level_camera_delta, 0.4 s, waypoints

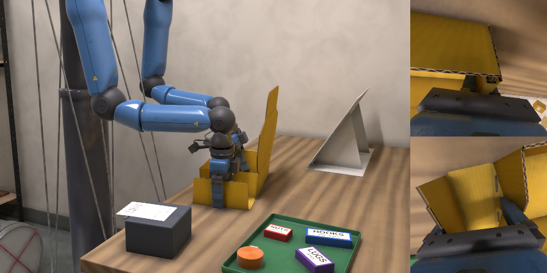R 55 433 1128, 4 99 12, 29 -13 95, 94. L 144 431 1405, 43 90 -6, 30 -8 95, 17. Base. Camera 454, 0 23 97, 100 -1 0

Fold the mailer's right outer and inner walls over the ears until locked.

R505481506508499498499 L504519505503498498498 B500500500
